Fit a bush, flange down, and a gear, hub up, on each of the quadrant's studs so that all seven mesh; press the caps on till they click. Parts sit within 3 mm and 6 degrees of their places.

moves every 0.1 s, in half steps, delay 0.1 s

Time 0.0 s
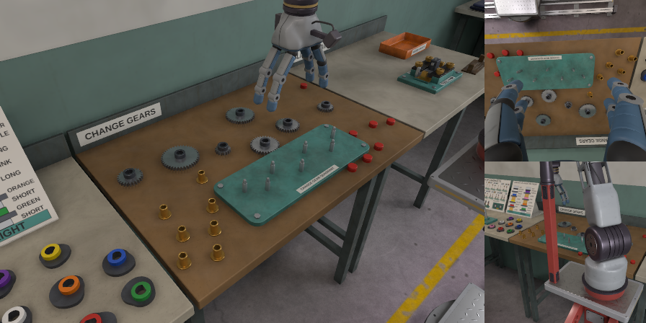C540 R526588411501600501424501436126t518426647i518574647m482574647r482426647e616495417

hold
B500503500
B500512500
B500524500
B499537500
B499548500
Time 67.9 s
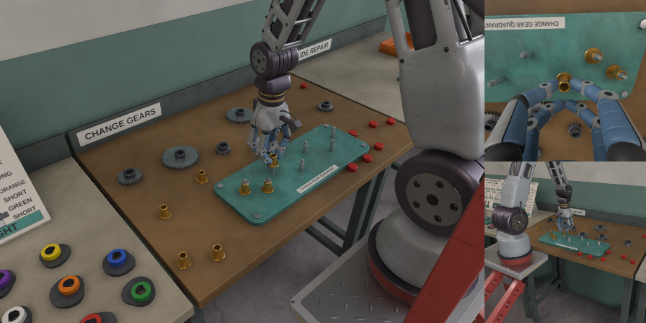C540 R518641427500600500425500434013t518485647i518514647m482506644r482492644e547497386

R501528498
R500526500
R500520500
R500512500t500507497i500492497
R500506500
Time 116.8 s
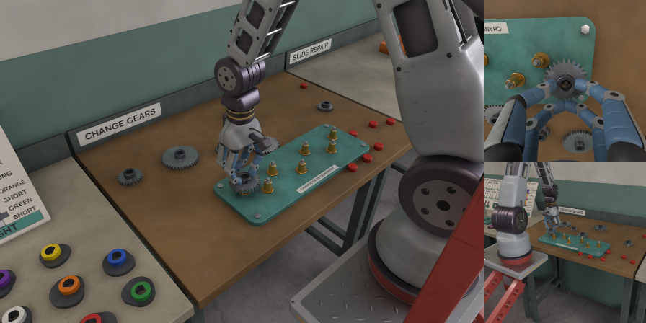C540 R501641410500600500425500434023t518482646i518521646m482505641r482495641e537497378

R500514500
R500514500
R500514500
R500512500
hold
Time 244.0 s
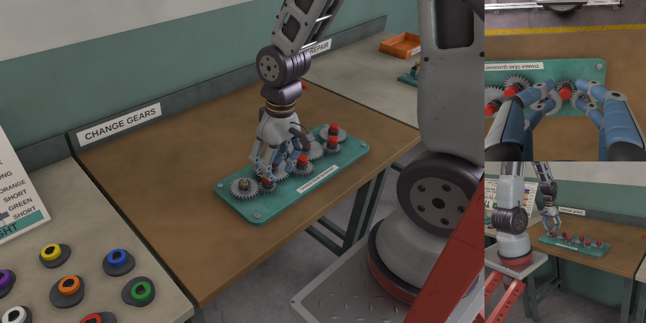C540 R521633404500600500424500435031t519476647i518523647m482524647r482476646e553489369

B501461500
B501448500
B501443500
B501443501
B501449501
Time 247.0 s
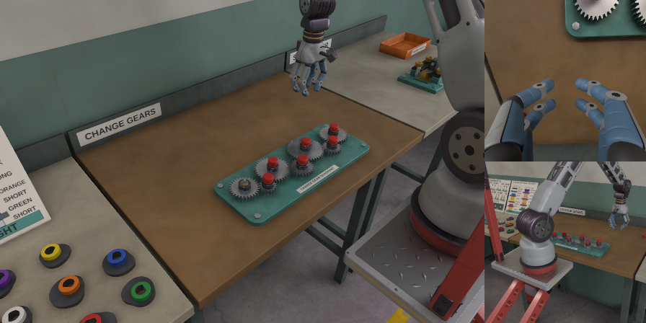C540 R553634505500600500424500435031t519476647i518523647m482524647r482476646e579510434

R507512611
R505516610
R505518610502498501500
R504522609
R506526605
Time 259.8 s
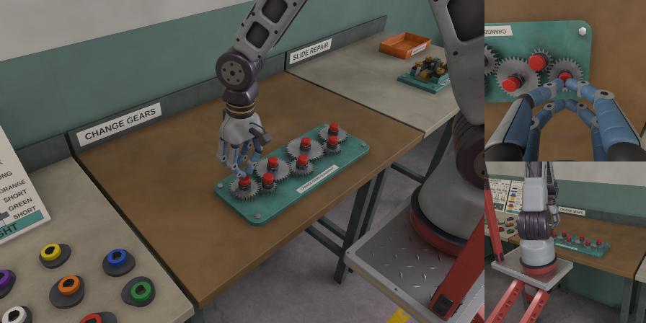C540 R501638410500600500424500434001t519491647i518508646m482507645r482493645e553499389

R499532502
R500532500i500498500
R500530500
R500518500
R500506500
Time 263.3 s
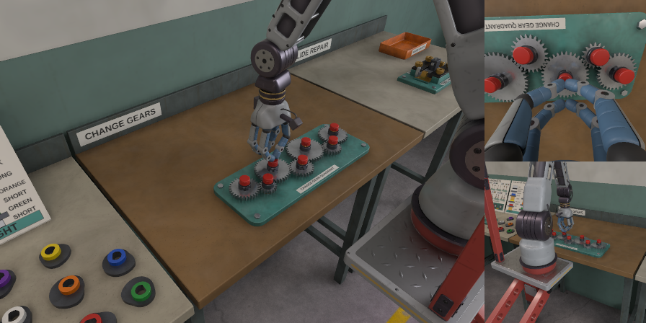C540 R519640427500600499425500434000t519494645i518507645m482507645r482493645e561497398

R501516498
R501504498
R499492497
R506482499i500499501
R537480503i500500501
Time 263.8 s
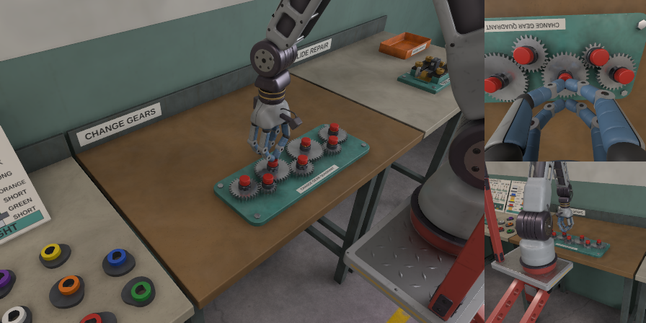C540 R519639427501600499424500434000t519493646i518507645m482507645r482493645e561497398

R570486507i500501501
R588494509
R585502509
R556508506
R521512502
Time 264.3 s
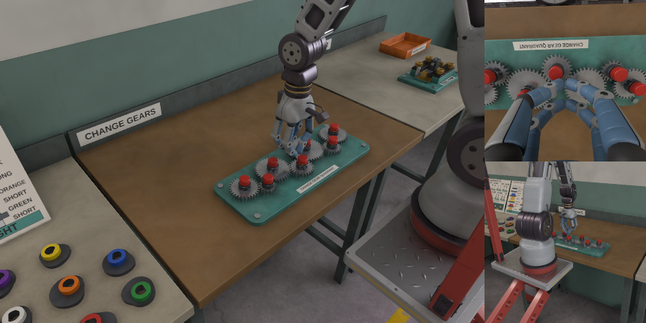C540 R535636429499600500425499434000t519492646i518508646m482507645r482493645e572492397

R500518500
R500524500
R500526500
R500532500
R500532500i500498500
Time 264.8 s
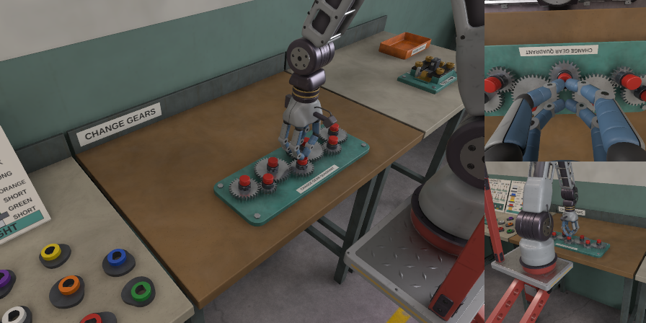C540 R537639429500600500425500434000t519493645i518508646m482507645r482493645e571493399

R500530500
R500518500
R500506500
R501494498
R501484506
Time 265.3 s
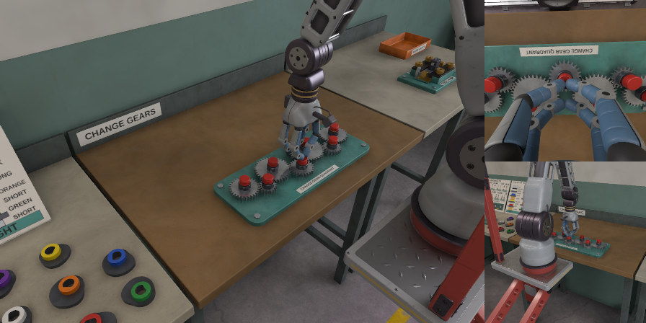C540 R537639429501600499425500434000t519493645i518508645m482507645r482493645e571494399

R509480537i500500501
R517484574i500501501
R524494593
R523502588
R514510558
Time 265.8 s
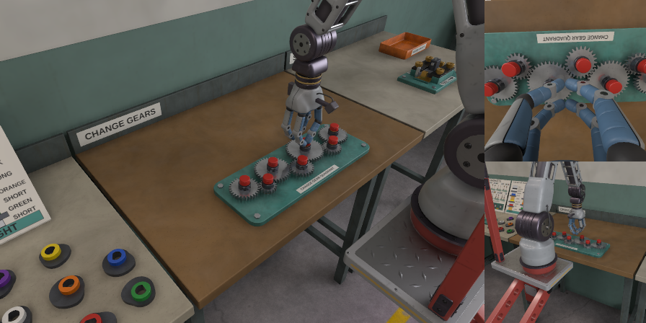C540 R540636441500600499424499434000t519492646i518508647m482507645r482493645e574494403

R506512523
R501518503
R498522499
R498526499
R500532500
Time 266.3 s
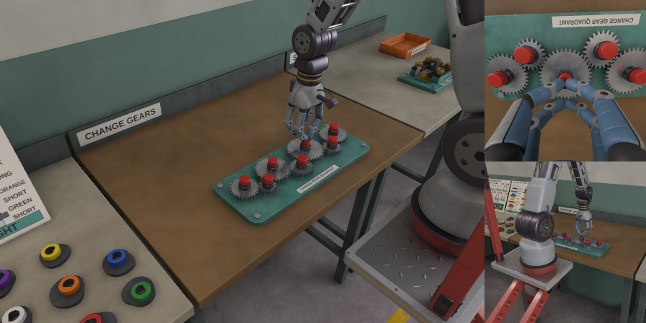C540 R542639449500600499424500434000t519492646i518508646m482507645r482493645e573496409

R501532498i500499501
R501530498i500498500
R499518497
R499506497
R499494497
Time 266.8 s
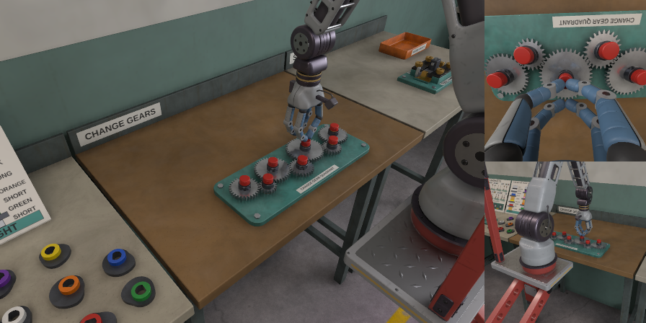C540 R542639449501600499424500434000t519493645i518509645m482507645r482493645e573497409

R501484498
R501484498502500501500i500500501
hold
Ri500501501
hold
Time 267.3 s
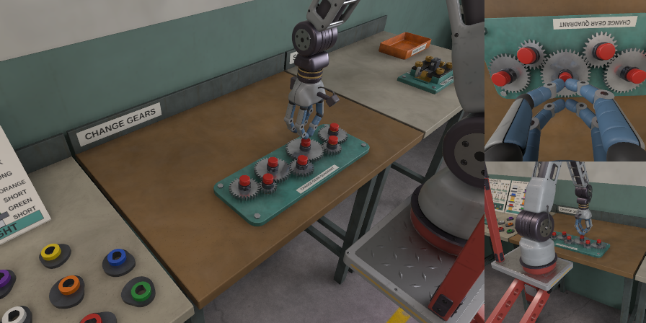C540 R542637449500600500425500434000t519492646i518508646m482507645r482493645e574495407

R504500501
R535496505
R569492508
R590496510
R585502509
R554508505
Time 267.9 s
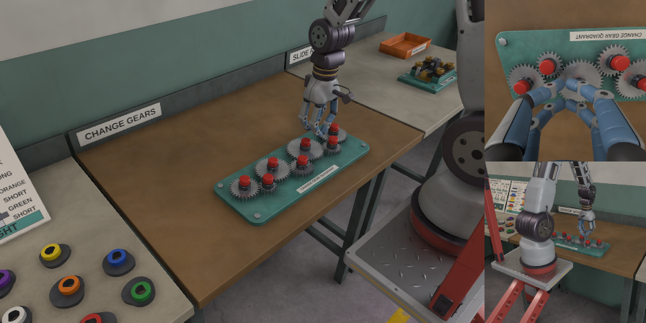C540 R554636450500600500424500434000t519492646i518508647m482507645r482493645e581493407

R521512502
R503520499
R500524500
R500526500
R500532500
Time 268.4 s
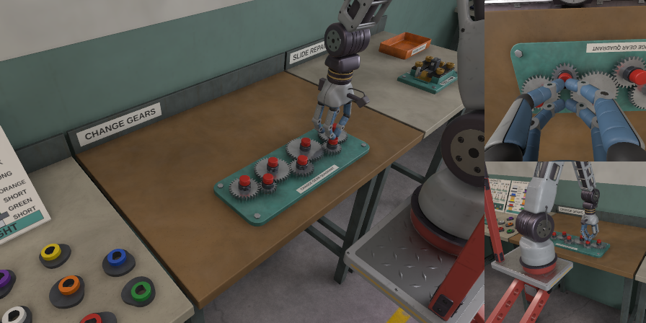C540 R561639451500600500425500434000t519492646i518508646m482507645r482493645e583494410

R500532500i500500501
R498530499
R499518497
R499506497
R499494497
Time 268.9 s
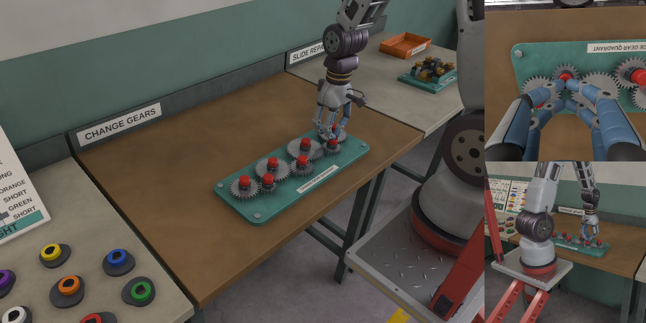C540 R561639451501600499425500434000t519493645i518509645m482507645r482493645e582494410

R501484503
R508480532
R515484561
R519496576
R518502573
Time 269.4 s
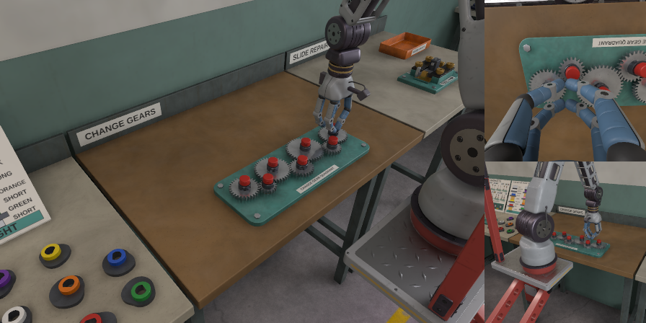C540 R562636457500600500425500434000t519492646i518508646m482507645r482493645e585494410

R511508548
R505512518
R500518500
R500524500
R500526500
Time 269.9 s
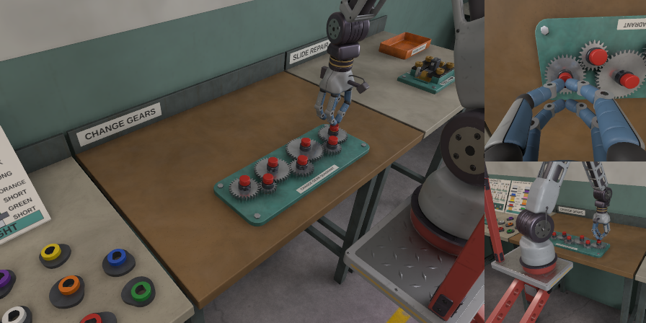C540 R565639466500600499425500434000t519492646i518508646m482507645r482493645e585497418

R500530500
R498532499
R498528499
R498518499
R498506499
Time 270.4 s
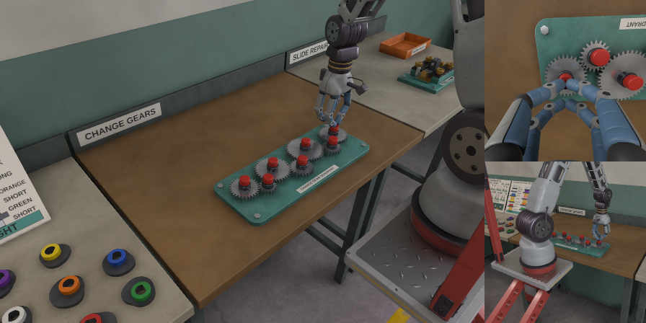C540 R565640467501600499424500434000t519493645i518509645m482507645r482493645e584498419

R498494499
R500484500
R501484498
hold
hold
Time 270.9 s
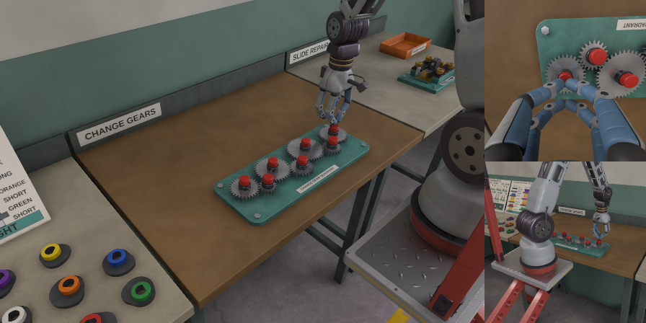C540 R565637466500600500425500434000t519492646i518508646m482507645r482493645e585497416

hold
R497484498t500495500i500505500m500506501r500494501
R493468493t500491500i500508500m500510501r500491501
R481450482t500489500i500511500m500512501r500488501
R468442469t500489500i500511500m500512501r500488501
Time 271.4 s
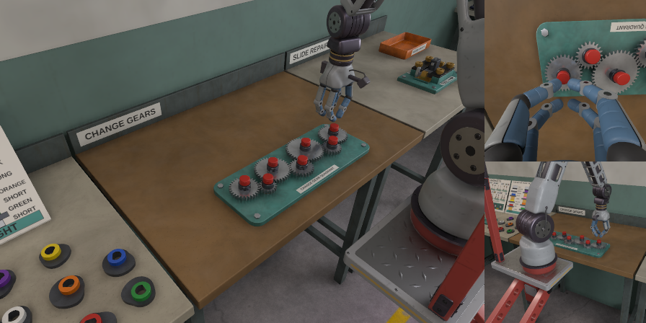C540 R564633465500600500424500435012t519486646i518513646m482513646r482487646e586495414

R452438453t500490501i500512501m500512501r500488501
R444444443t500489500i500512500m500512500r500488500
R437452436t500489500i500512500m500512500r500488500
R434458434t500489500i500512500m500511500r500489500
R432464432t500489500i500511500m500511500r500489500
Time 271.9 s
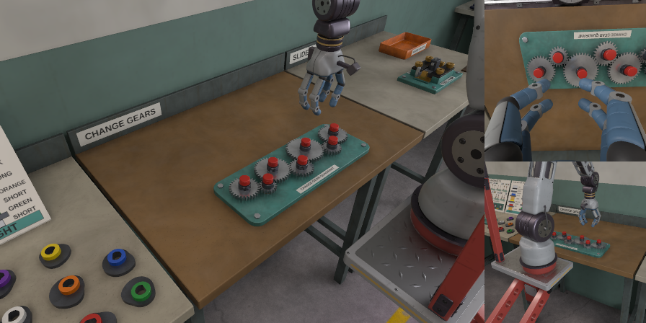C540 R551619452500600500424501434047t519468646i518531647m482531646r482469647e587489398

R436470435t500491500i500510500m500510500r500490500
R444476440
R453480451
R466486465
R477492477
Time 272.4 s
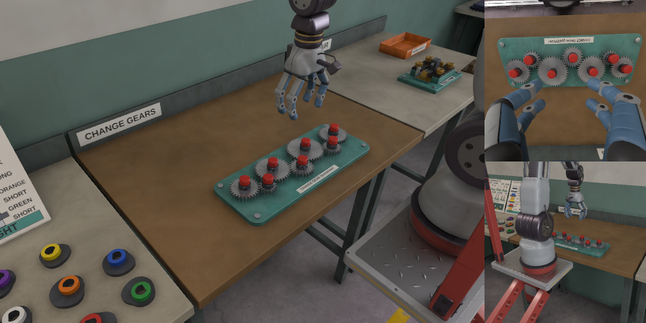C540 R536612437501600501424501434069t519458647i518542647m482542647r482458647e586486387

R488496489
hold
hold
hold
hold
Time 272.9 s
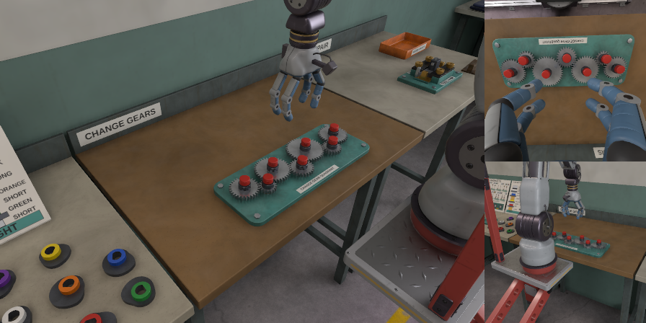C540 R534611435500600500424500435069t519458647i518543647m482542646r482458647e586486386

hold
hold
hold
hold
hold
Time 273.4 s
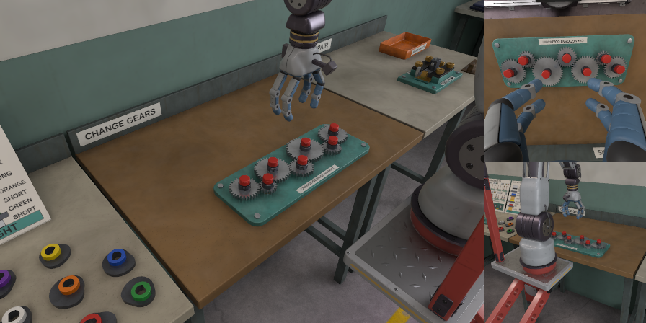C540 R534611435500600500424500435069t519458647i518543647m482542646r482458647e586486386

done
